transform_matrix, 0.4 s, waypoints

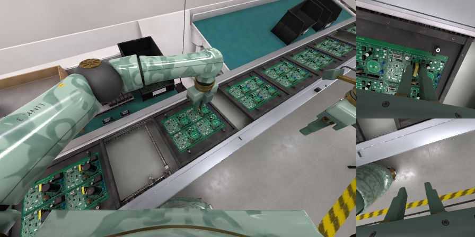R 385 -404 173, 1 0 -100, 47 -88 0, 34. L 540 -90 78, 0 0 -100, 52 -85 0, 14. Base. Head 0 57. Camera 213 0 493, 54 0 -84, 0 -100 0
right matrix: 0.881 0.474 0.006 0.385 0.474 -0.881 0.001 -0.404 0.006 0.002 -1.000 0.173; gripper: 0.034
left matrix: 0.853 0.521 0.000 0.540 0.521 -0.853 -0.001 -0.090 0.000 0.001 -1.000 0.078; gripper: 0.014
base: 0.000 0.000 0.000
head: 0.002 0.999

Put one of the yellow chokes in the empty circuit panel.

right matrix: 0.881 0.474 0.006 0.385 0.474 -0.881 0.001 -0.403 0.006 0.002 -1.000 0.173
left matrix: 0.853 0.521 0.000 0.539 0.521 -0.853 -0.001 -0.087 0.000 0.001 -1.000 0.095; gripper: 0.028
